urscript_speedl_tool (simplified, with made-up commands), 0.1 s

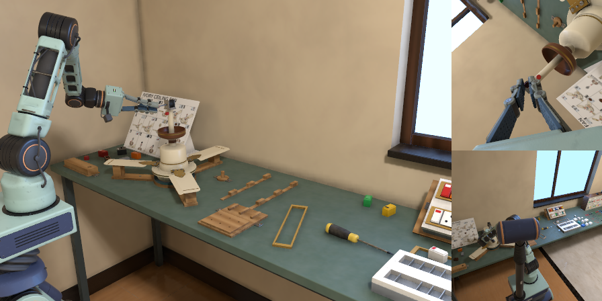R -287 367 1653, 91 25 34, -37 87 34, 11. Base. Camera 689, -1 31 95, 100 3 0

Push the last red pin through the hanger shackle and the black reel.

speedl(in_tool([-0.011, 0.000, 0.019, -0.05, -0.02, -0.02]), a=5)
rq_move(241)
set_base([0.000, 0.000, 0.00])
